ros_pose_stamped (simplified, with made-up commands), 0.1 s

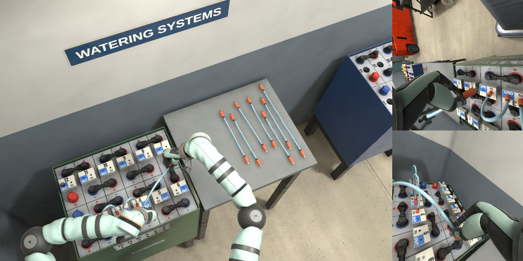R 609 -120 1056, -27 15 -95, 63 78 -5, 0, tips 10 33 105, 13 48 107, 6 38 52. L 465 -8 1054, 61 30 -73, 11 88 45, 0, tips 13 -33 104, 13 -49 105, 6 -37 52. Base. Camera 97 -117 2394, 43 -8 -90, -15 -99 2
right_pose: {position: {x: 0.6088, y: -0.1203, z: 1.0563}, orientation: {x: -0.332, y: -0.930, z: -0.027, w: 0.154}}
right_gripper: {position: 0.0000}
right_thumb: {thumb_x: 0.0103, thumb_y: 0.0331, thumb_z: 0.1047}
right_index: {index_x: 0.0135, index_y: 0.0478, index_z: 0.1067}
right_middle: {middle_x: 0.0056, middle_y: 0.0384, middle_z: 0.0522}
left_pose: {position: {x: 0.4651, y: -0.0079, z: 1.0540}, orientation: {x: 0.125, y: 0.921, z: 0.205, w: 0.306}}
left_gripper: {position: 0.0000}
left_thumb: {thumb_x: 0.0133, thumb_y: -0.0329, thumb_z: 0.1038}
left_index: {index_x: 0.0133, index_y: -0.0486, index_z: 0.1052}
left_middle: {middle_x: 0.0056, middle_y: -0.0375, middle_z: 0.0523}
base: {forward: 0.0000, left: 0.0000, turn_left: 0.000}

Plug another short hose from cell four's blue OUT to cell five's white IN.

right_pose: {position: {x: 0.5986, y: -0.1191, z: 1.0525}, orientation: {x: -0.367, y: -0.905, z: -0.048, w: 0.210}}
right_thumb: {thumb_x: 0.0155, thumb_y: 0.0583, thumb_z: 0.0934}
right_index: {index_x: 0.0186, index_y: 0.0204, index_z: 0.0936}
right_middle: {middle_x: 0.0056, middle_y: 0.0384, middle_z: 0.0523}
left_pose: {position: {x: 0.4706, y: 0.0003, z: 1.0500}, orientation: {x: 0.111, y: 0.899, z: 0.206, w: 0.370}}
left_thumb: {thumb_x: 0.0198, thumb_y: -0.0729, thumb_z: 0.0758}
left_index: {index_x: 0.0228, index_y: -0.0097, index_z: 0.0752}
left_middle: {middle_x: 0.0055, middle_y: -0.0375, middle_z: 0.0516}
